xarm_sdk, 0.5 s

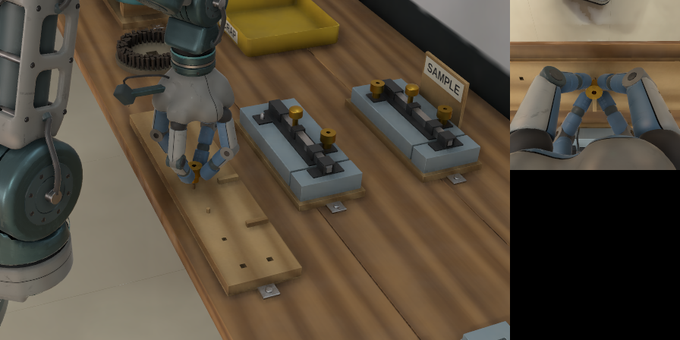R 434 175 41, 0 0 -100, 52 85 0, 19, tips 0 -20 157, 18 0 157, 0 18 157, -20 0 157. Base. Camera 335 -836 730, 15 81 -57, 99 -16 3
arm.set_servo_cartesian([433.5, 175.5, 40.7, -179.9, 0.0, 148.5])
arm.set_gripper_position(100)
arm.move_thumb(0.0, -20.0, 156.7)
arm.move_index(18.1, 0.0, 156.9)
arm.move_middle(0.0, 17.8, 157.3)
arm.move_ring(-19.8, 0.0, 156.9)
base.move(0.0, 0.0, 0.0)

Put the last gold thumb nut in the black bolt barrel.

arm.set_servo_cartesian([464.0, 211.9, 91.2, -180.3, 0.0, 185.4])
arm.set_gripper_position(21)
arm.move_thumb(0.0, -9.5, 152.2)
arm.move_index(1.1, 0.0, 148.4)
arm.move_middle(0.0, 0.3, 148.3)
arm.move_ring(-3.8, 0.0, 149.3)
